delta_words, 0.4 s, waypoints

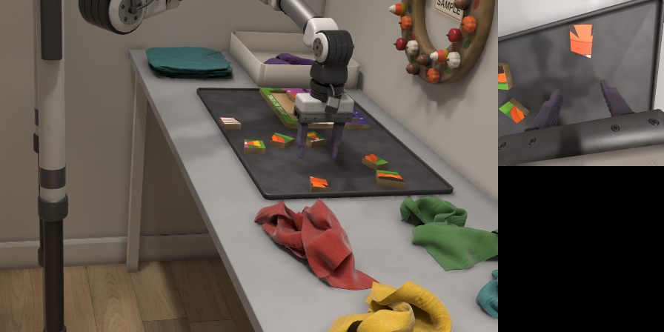R 207 604 1470, 1 100 0, -96 1 -28, 62. Base. Camera 663, 4 41 91, 99 -11 0

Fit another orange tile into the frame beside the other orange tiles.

R left 2 down 12 near 72 cw 14 B500500500
